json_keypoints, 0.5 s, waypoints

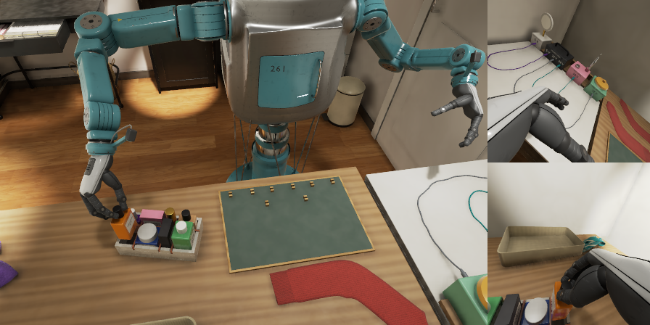R 508 -514 163, 34 35 -87, 71 -71 0, 12, tips 15 32 125, 21 59 125, 4 60 126. L 403 401 208, 43 -81 -41, -68 -59 44, 96, tips 15 12 123, 21 -106 124, 4 -106 125. Base. Camera 983 -286 802, -67 11 -74, 16 99 0
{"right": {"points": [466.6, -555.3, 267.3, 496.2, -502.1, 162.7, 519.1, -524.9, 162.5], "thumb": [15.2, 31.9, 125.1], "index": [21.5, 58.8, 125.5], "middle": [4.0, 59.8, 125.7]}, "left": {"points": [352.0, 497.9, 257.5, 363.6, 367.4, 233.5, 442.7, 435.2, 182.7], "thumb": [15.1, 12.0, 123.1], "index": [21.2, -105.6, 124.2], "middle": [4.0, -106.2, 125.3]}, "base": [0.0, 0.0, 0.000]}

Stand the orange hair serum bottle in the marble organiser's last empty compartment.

{"right": {"points": [472.5, -552.0, 248.7, 501.3, -505.6, 141.4, 515.8, -519.6, 141.1], "thumb": [15.2, 45.0, 121.5], "index": [20.5, 52.0, 123.1], "middle": [4.1, 52.5, 122.6]}, "left": {"points": [351.9, 498.0, 257.2, 363.5, 367.4, 233.2, 442.7, 435.3, 182.4]}, "base": [-0.1, -0.2, 0.000]}
